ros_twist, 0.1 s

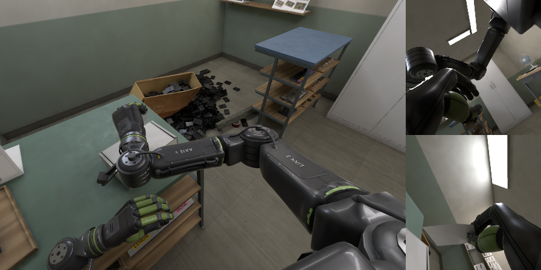R 574 18 1075, 79 -35 -51, 61 37 70, 0, tips 15 43 123, 21 54 125, 4 54 125, -12 49 120, -27 51 109. L 290 2 961, 7 -90 -43, -3 43 -90, 15, tips 15 -32 124, 21 -62 125, 4 -62 125, -13 -63 122, -27 -65 109. Base. Head -20 45. Camera 99 -28 1431, 66 -24 -71, -34 -94 0

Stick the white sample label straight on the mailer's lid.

right_twist: {linear: {x: 0.000, y: 0.000, z: 0.000}, angular: {x: 0.00, y: 0.00, z: 0.00}}
right_gripper: {position: 0.000}
right_thumb: {thumb_x: 0.000, thumb_y: 0.000, thumb_z: 0.000}
right_index: {index_x: 0.000, index_y: 0.000, index_z: 0.000}
right_middle: {middle_x: 0.000, middle_y: 0.000, middle_z: 0.000}
right_ring: {ring_x: 0.000, ring_y: 0.000, ring_z: 0.000}
right_little: {little_x: 0.000, little_y: 0.000, little_z: 0.000}
left_twist: {linear: {x: 0.000, y: 0.000, z: 0.000}, angular: {x: 0.00, y: 0.00, z: 0.00}}
left_gripper: {position: 0.015}
left_thumb: {thumb_x: 0.000, thumb_y: 0.000, thumb_z: 0.000}
left_index: {index_x: 0.000, index_y: 0.000, index_z: 0.000}
left_middle: {middle_x: 0.000, middle_y: 0.000, middle_z: 0.000}
left_ring: {ring_x: 0.000, ring_y: 0.000, ring_z: 0.000}
left_little: {little_x: 0.000, little_y: 0.000, little_z: 0.000}
cmd_vel: {linear: {x: 0.000, y: 0.000}, angular: {z: 0.00}}
head: {pan: 0.00, tilt: 0.00}
